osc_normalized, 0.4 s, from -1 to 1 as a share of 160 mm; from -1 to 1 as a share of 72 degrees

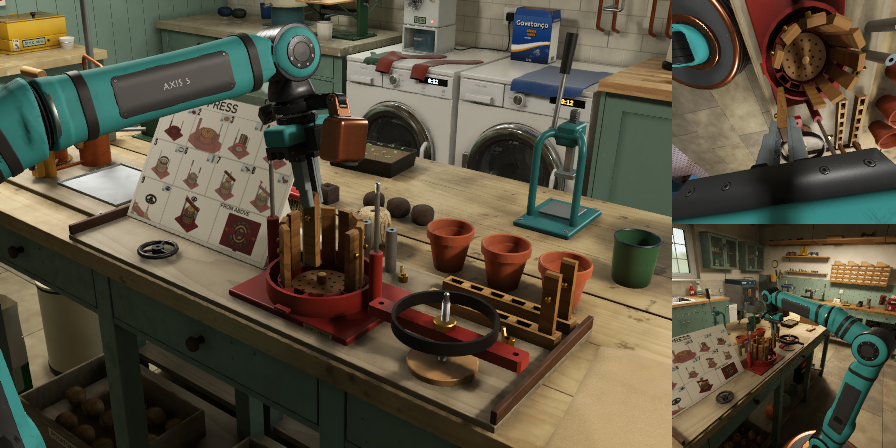R 529 19 231, 8 -20 -98, 93 37 0, 11. Camera 15 -969 660, 45 80 -39, 87 -49 0

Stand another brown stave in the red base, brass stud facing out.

[-0.027, 0.092, -0.285, 0.000, 0.000, 0.000, 1.00]
